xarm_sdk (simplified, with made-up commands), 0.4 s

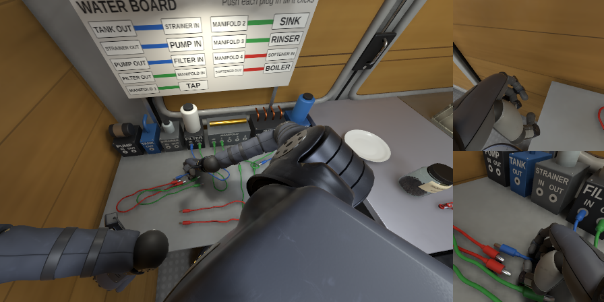R 485 -191 0, 16 47 -87, 95 -32 -1, 5, tips 18 32 105, 18 61 107, 6 43 74, -10 40 66, -21 40 59. L 340 140 162, 50 0 -87, 0 -100 0, 14, tips 18 -26 106, 17 -67 107, 6 -44 75, -10 -40 66, -21 -39 60. Base. Head -49 54. Camera 98 -55 702, 38 -44 -81, -76 -65 0
right.set_servo_cartesian([485.1, -190.7, -0.3, -179.6, -29.9, 71.0])
right.set_gripper_position(44)
right.move_thumb(17.8, 32.2, 105.3)
right.move_index(18.1, 60.9, 107.0)
right.move_middle(6.5, 43.2, 73.6)
right.move_ring(-10.0, 40.5, 65.6)
right.move_little(-21.4, 39.5, 59.2)
left.set_servo_cartesian([339.9, 139.8, 161.7, 179.7, -29.9, 0.1])
left.set_gripper_position(125)
left.move_thumb(17.6, -26.4, 106.4)
left.move_index(17.5, -67.1, 107.5)
left.move_middle(6.2, -43.9, 74.6)
left.move_ring(-9.8, -40.1, 66.2)
left.move_little(-21.0, -39.1, 59.7)
base.move(0.0, 0.0, 0.0)
head.move(-49.3, 54.3)

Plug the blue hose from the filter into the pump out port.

right.set_servo_cartesian([485.3, -190.1, -5.9, -179.7, -29.9, 71.1])
right.set_gripper_position(53)
right.move_thumb(17.6, 32.6, 106.8)
right.move_index(18.1, 60.8, 108.3)
right.move_middle(6.4, 43.5, 73.8)
right.move_ring(-9.8, 40.1, 65.6)
right.move_little(-21.1, 39.0, 59.9)
left.set_servo_cartesian([340.1, 139.7, 161.6, 179.7, -29.9, 0.1])
left.move_thumb(17.6, -26.2, 106.4)
left.move_index(17.0, -66.8, 107.9)
left.move_middle(6.2, -44.0, 74.7)
left.move_ring(-9.9, -40.4, 66.0)
left.move_little(-20.7, -39.1, 59.8)
